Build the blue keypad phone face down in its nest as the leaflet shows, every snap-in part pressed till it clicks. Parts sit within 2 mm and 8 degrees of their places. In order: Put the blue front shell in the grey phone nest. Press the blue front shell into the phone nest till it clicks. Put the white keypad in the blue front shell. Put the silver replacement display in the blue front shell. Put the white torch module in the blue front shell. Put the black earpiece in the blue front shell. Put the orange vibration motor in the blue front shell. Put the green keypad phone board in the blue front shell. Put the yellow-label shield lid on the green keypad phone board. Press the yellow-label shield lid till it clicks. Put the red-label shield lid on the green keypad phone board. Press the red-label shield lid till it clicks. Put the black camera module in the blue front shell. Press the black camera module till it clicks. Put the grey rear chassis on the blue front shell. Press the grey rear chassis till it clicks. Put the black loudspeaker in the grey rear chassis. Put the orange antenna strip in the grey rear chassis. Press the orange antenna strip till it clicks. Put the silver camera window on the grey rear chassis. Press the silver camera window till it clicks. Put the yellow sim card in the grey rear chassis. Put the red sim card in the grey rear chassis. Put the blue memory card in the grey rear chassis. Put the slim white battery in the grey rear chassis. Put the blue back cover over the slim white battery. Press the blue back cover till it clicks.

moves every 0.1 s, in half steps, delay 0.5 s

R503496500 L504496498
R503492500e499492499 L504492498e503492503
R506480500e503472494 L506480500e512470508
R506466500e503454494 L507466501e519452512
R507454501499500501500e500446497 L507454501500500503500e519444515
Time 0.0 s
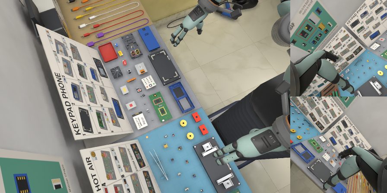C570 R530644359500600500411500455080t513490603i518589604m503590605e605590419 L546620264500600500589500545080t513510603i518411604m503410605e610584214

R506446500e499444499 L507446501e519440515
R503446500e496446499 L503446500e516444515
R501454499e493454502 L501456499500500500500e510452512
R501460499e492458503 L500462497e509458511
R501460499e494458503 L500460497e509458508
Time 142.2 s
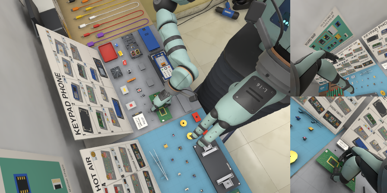C570 R509699311506599487408500461010t515523591i515555592m505537558e513645399 L525584274500600500572500570080t513510603i518411604m503410605e609541256

R504476522i500494497m500501498
R506484532e493486529
R506490538e494486533
R508496542e498486538
R508498553
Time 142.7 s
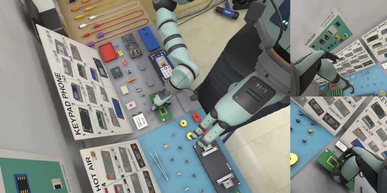C570 R510695311506599487408501461010t515523591i515555592m505537554e513644399 L525584273500600500572500570080t513510603i518411604m503410605e609541256

R510498569
R511496583500498500500
R513498590
R513498587e506446570
R511498577e504444558
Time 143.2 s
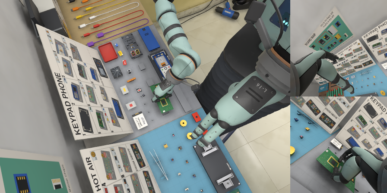C570 R511692320506599487408500461011t515523591i514555592m505538552e512641408 L525584274500600500572500570080t513510603i518411604m503410605e609541256

R507498561501498501500
R506498546
R508502539
R507504536
R506508527
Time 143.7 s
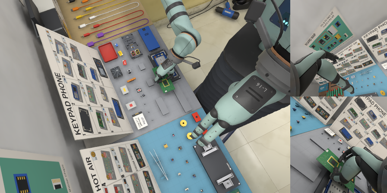C570 R513692342506599487408500460011t515523591i514555592m505538552e514630428 L525584274500600500572500570080t513510603i518411604m503410605e609541256

R505512515
R502506507
hold
hold
hold
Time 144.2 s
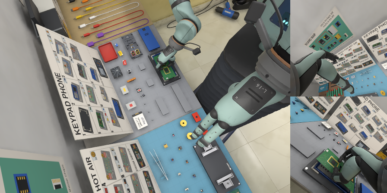C570 R515693356505599487409500459011t515523591i514555592m505538552e516620438 L525584273500600500572500570080t513510603i518411604m503410605e609541256

R503498500501498496500
R503498500503496494500
R503496500503496494500
R503496500503496494500
R504498498
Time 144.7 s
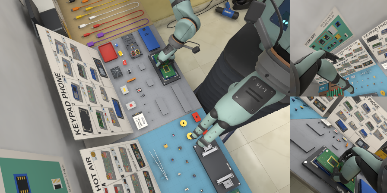C570 R515695358506599487409500459011t515523591i514555592m505538552e517620439 L525584273500600500572500570080t513510603i518411604m503410605e609541256

R503500500500498500500
R503500500
hold
R500498500
R499498501
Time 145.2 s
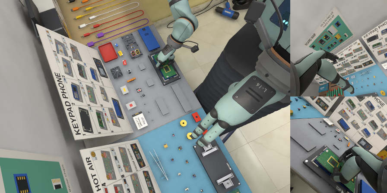C570 R515695358511599490410505456011t515523591i514555592m505538552e515617438 L525584274500600500572500570080t513510603i518411604m503410605e609541256

R501498501500500503500
R503500500500500506500
R503500500499500507500
R503500500499500507500
R503500500
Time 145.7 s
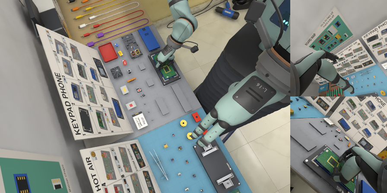C570 R515695358511599489410505456011t515523591i514555592m505538552e515618438 L525584274500600500572500570080t513510603i518411604m503410605e609541256

Rt499503499i501495498
R503498500t499501499i500498499
Rt500499500i500501500
Rt500498500i500502500
Rt500497500i500503500
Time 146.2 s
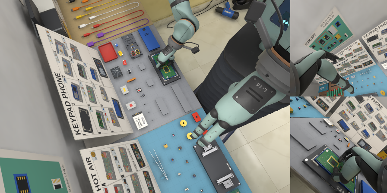C570 R515696358506599489410501456011t515523591i514554592m505538552e517619438 L525584274500600500572500570080t513510603i518411604m503410605e609541256

Rt499496500i499505500m500499504
Rm500500505
Rt500499500m500500505
Rm500500505
R500490503m500500504
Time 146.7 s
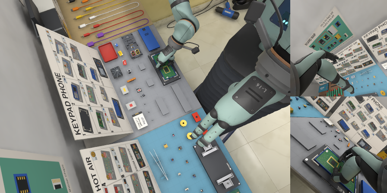C570 R515696358506599489410501456013t514521591i514556592m505538552e517620438 L525584274500600500572500570080t513510603i518411604m503410605e609541256

R499484507m500499504
R499484510
R499486510
R500490506
hold
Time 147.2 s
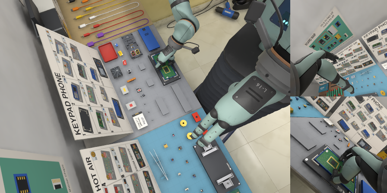C570 R515696358506599489410501456018t514518591i514560592m505537559e517620438 L525584274500600500572500570080t513510603i518411604m503410605e609541256

hold
R490496493499490501500t499498500i500502500
R475498483497476500500t499495500i499505500
R460500472497458497500
R446498464496444496500
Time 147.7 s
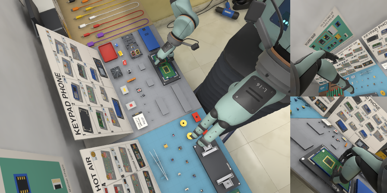C570 R514693360506599489410501456017t514518591i514560592m505536562e516616440 L525584274500600500572500570080t513510603i518411604m503410605e609541256

R437496459494436495500
R436496458494436492500
R446494464495446493500
R459494468494458495500
R463496472496464496500
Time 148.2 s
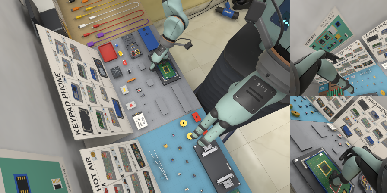C570 R507694356510599489423501436024t513514591i513565592m505536562e512611438 L525584274500600500572500570080t513510603i518411604m503410605e609541256

R459496471497460497500e450440374
R443494464498448496500e459456352
R436494461501438493500e476486360
R440494462504440493500e491524391
R450498466505446494500e500550419
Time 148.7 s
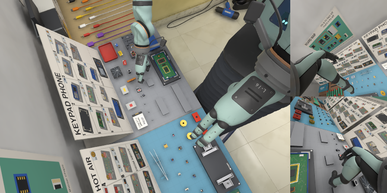C570 R493694346521597492464500407024t513514591i513565592m505536562e499598422 L525584273500600500572500570080t513510603i518411604m503410605e610541256

R460500472504456496500e507560433
R469500477501466496500e513564441
R479504481500474497500e516564450
R488506486501484499500e517554461
R495502493
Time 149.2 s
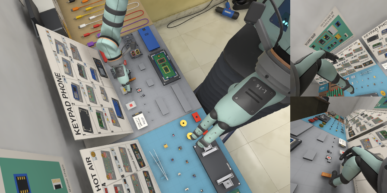C570 R476694336527596503515499401024t513514591i513565592m505536562e491592388 L525584273500600500572500570080t513510603i518411604m503410605e610541256

R501498499500498500500
hold
hold
R510500504
R519502506
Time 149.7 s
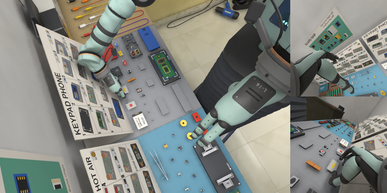C570 R469696331529595512540500408024t513514591i513565592m505536562e494608374 L525584273500600500572500570080t513510603i518411604m503410605e610541256

R522502506
R519502506501498501500
R513504504
R506504503500500500500
R504502501
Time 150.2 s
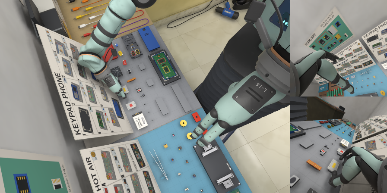C570 R470696332529595512541499409024t513514591i513565592m505536562e494609374 L525584274500600500572500570080t513510603i518411604m503410605e610541256

R504500501
hold
hold
Rt500503500i500497500
R503496500t501505500i501495500
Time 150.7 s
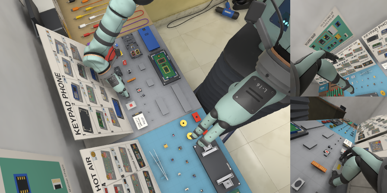C570 R473698333528595513541500409024t513514591i513565592m505536562e493608375 L525584273500600500572500570080t513510603i518411604m503410605e610541256

Ri501495500
Ri501494500
Rt499499499i500498499
Rt499500499i500497498m500500498
Rm500500497
Rt500502500i500496499
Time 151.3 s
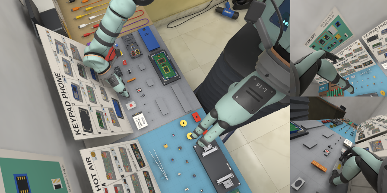C570 R473699333528595513541500409020t514516591i514562592m505536562e493608375 L525584274500600500572500570080t513510603i518411604m503410605e610541256

Rm500500498
Rm500500498
Ri501496499
hold
R504488501
R504478501
R507470501t500502499i500496499m500501499
R514470505
R523476510
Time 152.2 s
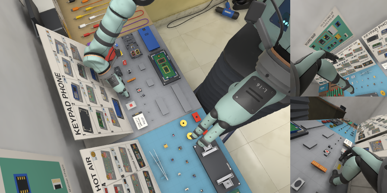C570 R473699333528595513541500409020t513516591i514561592m505536558e493608375 L525584273500600500572500570080t513510603i518411604m503410605e610541256

R532484515
R538490518
R543494521
R555496526
R568496535e499478548
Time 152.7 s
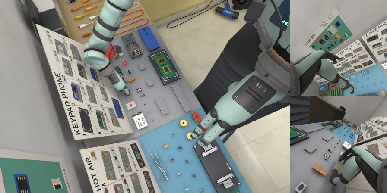C570 R474693334528595513541500409019t514516591i514560592m505537557e492602378 L525584274500600500572500570080t513510603i518411604m503410605e610541256

R581496541e501480552
R590496544
R587496544
R580496540
R564496531
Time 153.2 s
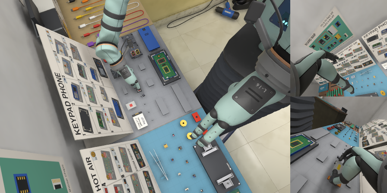C570 R486692340528595513541500409019t514517591i514560592m505537557e491594386 L525584273500600500572500570080t513510603i518411604m503410605e610541256

R551498524
R543500521
R538504518
R528508514
R517510508
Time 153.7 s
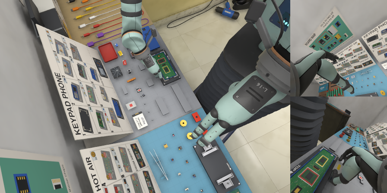C570 R509692351528595512541500409019t514517591i514560592m505537557e492588400 L525584274500600500572500570080t513510603i518411604m503410605e610541256

R510506504
hold
hold
R501498499497500506500
R501500499493498510500
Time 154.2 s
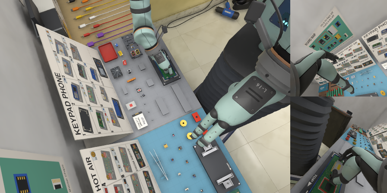C570 R518694356528595513541500409019t514517591i514560592m505537557e493589405 L525584274500600500572500570080t513510603i518411604m503410605e610541256

R503502500
Ri500497499
R503500500499500501500t500501500i500499500
Rt500499500i500501500
Rt500498500i500501500
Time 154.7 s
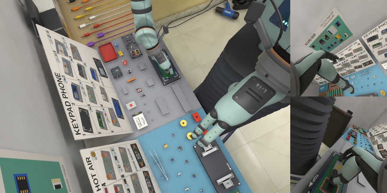C570 R518695356525596511541500409019t514517591i514560592m505537557e493590405 L525584273500600500572500570080t513510603i518411604m503410605e610541256

Rt500497500i500502500
Rt500497500i500503500
Rt499496500i500504500
Rt499496500
R500496500
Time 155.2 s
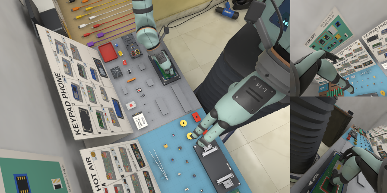C570 R518696356523597510542499409020t514516591i514561592m505537557e493591406 L525584273500600500572500570080t513510603i518411604m503410605e610541256

R499492499
R494486497
R491484495t500502500i499501499m500500502
R491486495t501502500m500499504
R496492496t501502500
Rt500501500m500500503
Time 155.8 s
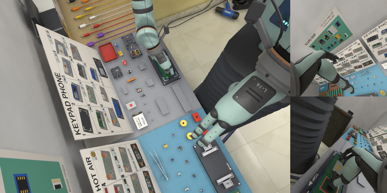C570 R518696356523597510542499409027t513511591i514565592m505537557e493591406 L525584274500600500572500570080t513510603i518411604m503410605e610541256

Ri500499500
hold
Rt500502500i500497500m500500501
R504496501499500504500t501508500i501495500
R504498501496500510500t501510500
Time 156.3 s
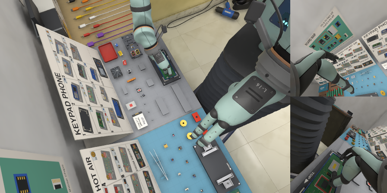C570 R516693355523597510542499409026t513512591i513566591m505536560e493588406 L525584274500600500572500570080t513510603i518411604m503410605e610541256

R504500501494502516500i501495500
R506502503492502520500t500503500i500495500
R507502504491500522500t500498500i500495500
R506500503490500520500t500499500i500497500
R504500501494500516500i500499500
R504500501496500510500t500501499i500497499m500500499
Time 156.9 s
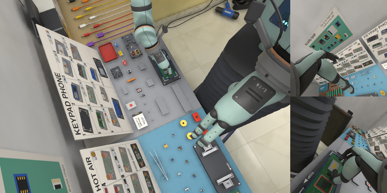C570 R516693355520598508542499409017t514519591i514561591m505537562e493588407 L525584273500600500572500570080t513510603i518411604m503410605e610541256

R506502500497500506500t500502500i500499500m500500499
R503504500i500501500m500500501
R503506500i500501500m500500501
R503506500
R503508500
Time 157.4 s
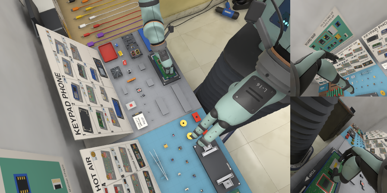C570 R516695355502600501541500409012t514521591i514556592m505537562e495590413 L525584274500600500572500570080t513510603i518411604m503410605e610541256

R503512500i500501501
R503516500t501500501
R503518500t501500501
R503518500t501504500i500497501m500500498
R503520500t501507498i501494499m500500497
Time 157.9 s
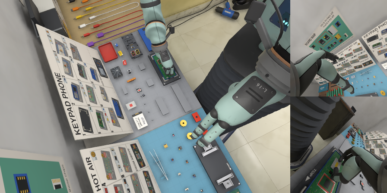C570 R516696355500600500541500409010t514523590i515555591m505536563e496591414 L525584274500600500572500570080t513510603i518411604m503410605e610541256

Rt501509498i501493499
R502520504m500500497
R500518506m500500497
R500516506t501503501
R500516506t501502502m500500497
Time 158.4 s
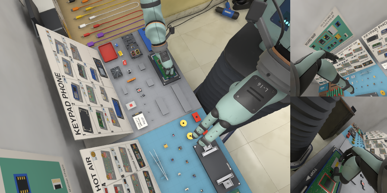C570 R516697355500600500541500409010t514523589i515556589m505536562e496592414 L525584274500600500572500570080t513510603i518411604m503410605e609541256

R500516506t501499503i500498503
R503516506t501497503i500499503m500500497
Rt500496503i499500503
R503516508t500496503i499502503m500501499
R502516510t500495504i499503504m500501501
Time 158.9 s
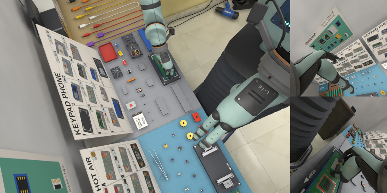C570 R516697354500600500541500409001t514531586i516552587m505537557e496593414 L526584273500600501572500570080t513510603i518411604m503410605e609541256

R501516511m500500502
Rt500494504m500500503
R500516508m500499503
R502514507i499503504m500500503
R502508507
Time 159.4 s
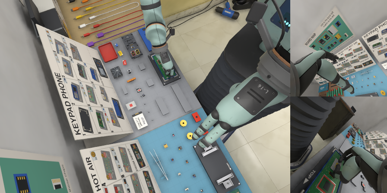C570 R516697354500600499541500409001t514530586i516551587m505537554e496593414 L525584273500600501572500570080t513510603i518411604m503410605e609541256

R500498508m500500502
R502492507t500494504
R501486501t500494502i499504502m500500503
R496478496t500494501i499505501m500500503
R491474495t500495500
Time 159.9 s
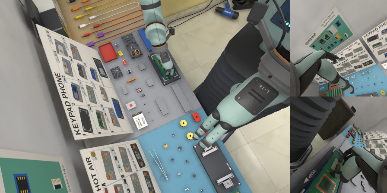C570 R516697354500600500541500409001t514530586i515552587m505537558e496593414 L525584273500600500572500570080t513510603i518411604m503410605e609541256

R496482496
hold
hold
hold
hold
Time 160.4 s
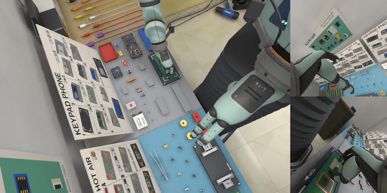C570 R515695355500600500541500409012t514522590i514557591m505537561e496590414 L525584274500600500572500570080t513510603i518411604m503410605e609541256

R488498484503500497500t500501500
R471500466504500493500t500503499i500497499m500500499
R455502446507500490500t500502500i500498500m499500500
R440502432509500490500t500503499i500497499m500500499
R433502425511500488500t500500501i500500501m500500501
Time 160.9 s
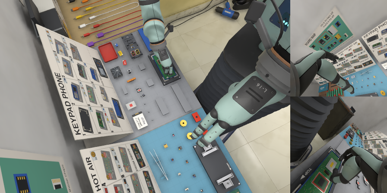C570 R514693354500600500541500409016t514519590i514560591m505537562e496588413 L525584274500600500572500570080t513510603i518411604m503410605e610541256

R434504424509500487500
R434504424509500487500
R433502425511500488500
R434502424511500488500
R439504428509500490500
